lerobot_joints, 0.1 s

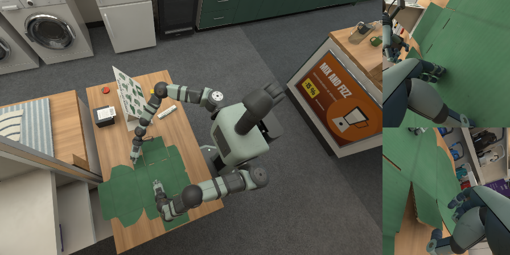R joints 91 38 39 81 -12 -8 -103, 583 -170 33, 31 10 -95, 43 87 24, 27, tips 14 12 90, 13 67 91, 5 37 63, -9 34 56. L joints 100 -6 -11 77 -51 -10 -71, 491 67 12, 5 -2 -100, 0 100 -2, 81, tips 13 10 103, 18 -90 104, 3 -94 105, -11 -90 102. Torso joints 771. Base. Camera 452 197 1197, -23 -35 -91, -93 36 9
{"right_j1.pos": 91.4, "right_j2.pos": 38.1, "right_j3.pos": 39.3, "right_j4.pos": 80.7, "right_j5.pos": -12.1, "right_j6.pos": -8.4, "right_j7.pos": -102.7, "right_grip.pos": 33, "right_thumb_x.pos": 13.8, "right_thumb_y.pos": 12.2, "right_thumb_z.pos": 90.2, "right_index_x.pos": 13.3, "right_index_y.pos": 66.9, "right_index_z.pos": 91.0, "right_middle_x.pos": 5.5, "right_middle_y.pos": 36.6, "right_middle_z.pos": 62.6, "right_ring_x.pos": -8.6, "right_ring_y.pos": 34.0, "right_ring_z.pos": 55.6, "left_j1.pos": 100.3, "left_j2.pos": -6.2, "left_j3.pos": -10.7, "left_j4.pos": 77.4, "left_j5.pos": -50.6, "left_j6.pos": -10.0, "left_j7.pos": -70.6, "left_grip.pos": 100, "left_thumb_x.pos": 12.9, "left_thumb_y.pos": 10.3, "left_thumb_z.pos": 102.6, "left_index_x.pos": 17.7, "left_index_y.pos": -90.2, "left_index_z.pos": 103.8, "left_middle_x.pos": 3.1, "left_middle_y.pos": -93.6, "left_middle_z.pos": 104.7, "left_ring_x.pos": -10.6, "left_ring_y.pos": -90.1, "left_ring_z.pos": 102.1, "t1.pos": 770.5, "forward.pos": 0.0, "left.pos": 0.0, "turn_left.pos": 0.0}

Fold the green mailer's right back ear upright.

{"right_j1.pos": 87.3, "right_j2.pos": 36.1, "right_j3.pos": 39.6, "right_j4.pos": 76.5, "right_j5.pos": -14.3, "right_j6.pos": -8.7, "right_j7.pos": -102.7, "right_grip.pos": 34, "right_thumb_x.pos": 13.0, "right_thumb_y.pos": 11.6, "right_thumb_z.pos": 90.2, "right_index_x.pos": 13.3, "right_index_y.pos": 67.0, "right_index_z.pos": 91.0, "right_middle_x.pos": 5.7, "right_middle_y.pos": 36.6, "right_middle_z.pos": 62.7, "right_ring_x.pos": -8.6, "right_ring_y.pos": 34.0, "right_ring_z.pos": 56.2, "left_j1.pos": 98.3, "left_j2.pos": -5.9, "left_j3.pos": -10.9, "left_j4.pos": 75.9, "left_j5.pos": -49.5, "left_j6.pos": -10.6, "left_j7.pos": -70.3, "left_grip.pos": 93, "left_thumb_x.pos": 16.4, "left_thumb_y.pos": 5.4, "left_thumb_z.pos": 103.9, "left_index_x.pos": 17.7, "left_index_y.pos": -89.2, "left_index_z.pos": 103.8, "left_middle_x.pos": 4.1, "left_middle_y.pos": -73.7, "left_middle_z.pos": 107.6, "left_ring_x.pos": -10.6, "left_ring_y.pos": -90.1, "left_ring_z.pos": 102.1, "t1.pos": 769.6, "forward.pos": -0.1, "left.pos": -0.1, "turn_left.pos": 0.0}
